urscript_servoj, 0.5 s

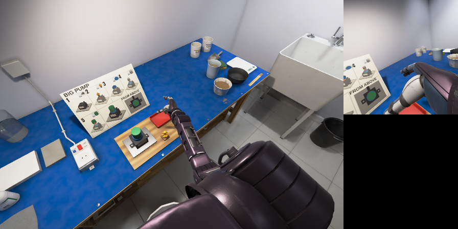R joints 7 8 18 78 24 -18 43, 567 -316 189, 77 37 -52, 50 -85 14, 81, tips 13 -11 103, 20 89 104, 5 90 105, -8 34 56, -17 32 50. Torso joints 848. Base. Camera 110 -47 801, 48 -36 -80, -60 -80 0
servoj([0.1223, 0.1352, 0.3215, 1.3659, 0.4186, -0.3087, 0.7471])
rq_move(0)
set_thumb([0.013, -0.011, 0.103])
set_index([0.020, 0.089, 0.104])
set_middle([0.005, 0.090, 0.105])
set_ring([-0.008, 0.034, 0.056])
set_little([-0.017, 0.032, 0.050])
set_torso([0.848])
set_base([0.000, 0.000, 0.0000])

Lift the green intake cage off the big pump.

servoj([0.0178, 0.3918, -0.0599, 1.5787, 0.2684, -0.3785, 1.0307])
set_thumb([0.013, -0.010, 0.103])
set_little([-0.018, 0.032, 0.051])
set_base([0.000, 0.000, -0.0001])
